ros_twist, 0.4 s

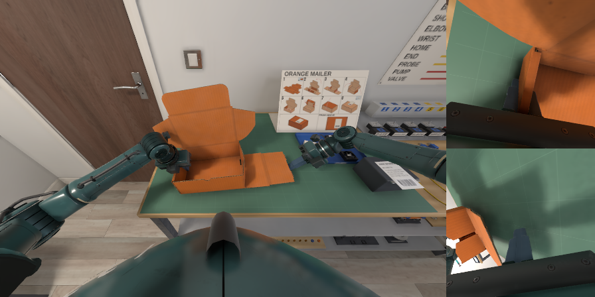R 481 -267 879, -2 68 -73, 0 -73 -68, 0. L 480 157 872, 34 -15 -93, 1 -99 17, 9. Base. Head 0 45. Camera 110 0 1354, 71 0 -71, 0 -100 0

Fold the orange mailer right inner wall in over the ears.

right_twist: {linear: {x: -0.002, y: 0.103, z: 0.019}, angular: {x: 0.35, y: 0.00, z: -0.01}}
right_gripper: {position: 0.000}
left_twist: {linear: {x: -0.002, y: -0.005, z: -0.002}, angular: {x: 0.17, y: 0.02, z: 0.00}}
left_gripper: {position: 0.000}
cmd_vel: {linear: {x: 0.000, y: 0.000}, angular: {z: 0.000}}
head: {pan: 0.00, tilt: 0.00}
